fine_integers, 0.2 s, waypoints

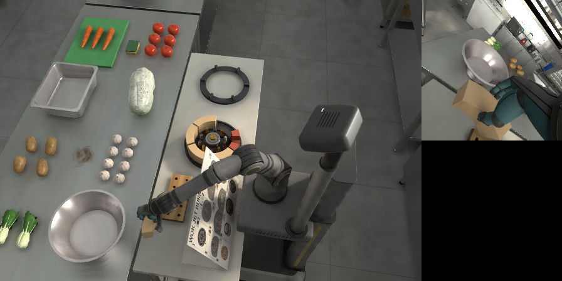R 515 249 199, -7 1 -100, 99 -15 -7, 32, tips 13 16 104, 18 60 105, 3 60 105. Base. Camera 166 742 1560, 11 -55 -83, -98 -18 -1
51483,24912,19928,-23458,-20111,746,3167,1310,1593,10447,1826,6015,10533,324,6026,10515,0,0,0

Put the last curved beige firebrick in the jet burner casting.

51444,24870,20113,-23451,-20110,732,1765,1553,4346,9610,1719,4037,9885,359,4981,10171,-1565,-8150,26
